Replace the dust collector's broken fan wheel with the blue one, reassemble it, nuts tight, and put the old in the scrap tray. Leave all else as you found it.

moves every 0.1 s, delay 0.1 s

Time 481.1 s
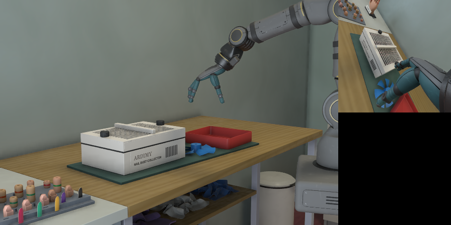C509 R531547608500600500404500530081t513490603i518589604m503590605e619482560

hold
B503501495
B512502483
B524503466
R497501501 B535504450
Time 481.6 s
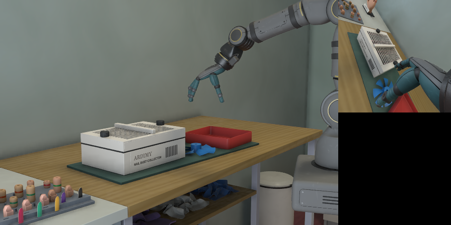C509 R530547612500600500405500532081t513490603i518589604m503590605e618482561

B544505438
B549506431
B551505428
B549505430
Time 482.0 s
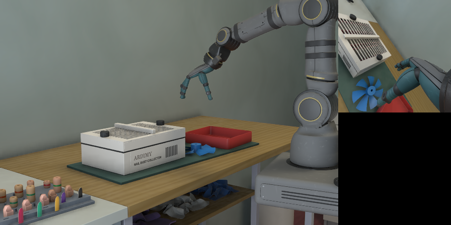C509 R523547633500600500413500549081t513490603i518589604m503590605e602482567

B544505436
B535504448
B525503463
B513502481
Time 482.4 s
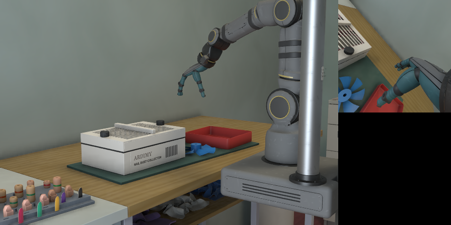C509 R521547654500600500422500563081t513490603i518589604m503590605e588482576

hold
hold
hold
hold
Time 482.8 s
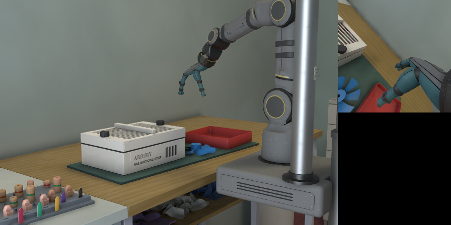C509 R522547657500600500423500564081t513490603i518589604m503590605e585482578

hold
Rm500498500
Ri498500500m500483498
Ri496500500m500460486
Ri496500500m501453466
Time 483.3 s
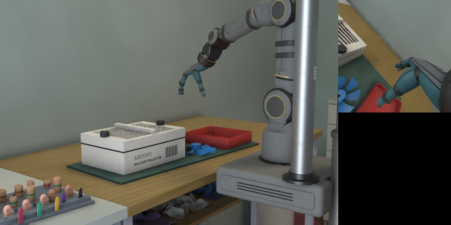C509 R522547657500600500423500564081t513490603i517589604m503585605e585482578

Ri497500500m502466461
Rm502486472
hold
Rm500499496
